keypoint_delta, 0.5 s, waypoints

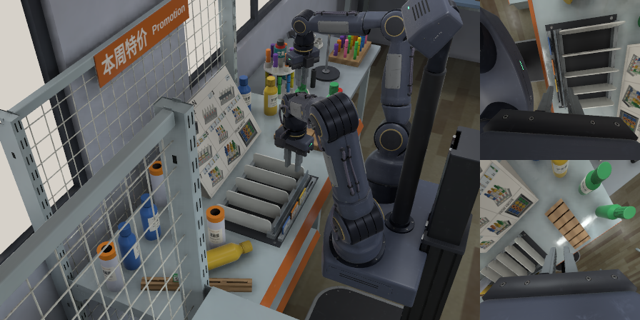R 196 1006 1652, 0 100 -1, 87 0 49, 14. L 141 1079 1283, 0 100 1, -78 0 62, 26. Base. Camera 1278, -1 64 77, 100 2 0

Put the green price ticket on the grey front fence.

R500500500 L353486369515500511488500488 B500500500
